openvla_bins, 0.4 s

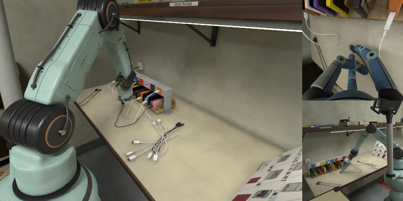R -167 -14 1071, -18 41 89, 21 90 -37, 26, tips 0 29 103, 15 6 152, -16 7 152. Base. Camera 536, 1 -89 -46

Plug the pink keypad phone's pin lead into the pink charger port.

128 131 129 128 126 127 47 128 128 128 128 128 128 128 128 128 128 128 128
